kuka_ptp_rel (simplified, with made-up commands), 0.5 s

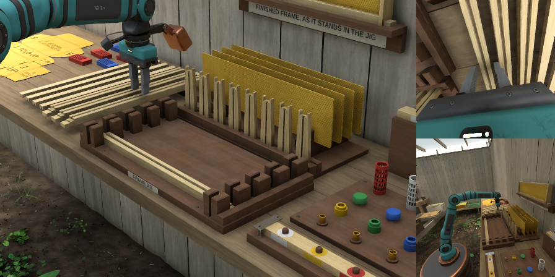R joints -5 20 82 0 78 22, 854 65 883, 0 0 -100, 29 96 0, 38. Base. Camera -499 -1037 1550, 76 50 -43, 54 -84 -2

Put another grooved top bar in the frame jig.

PTP_REL {A1 -0.05, A2 -0.01, A3 0.03, A4 -0.37, A5 -0.16, A6 0.19}
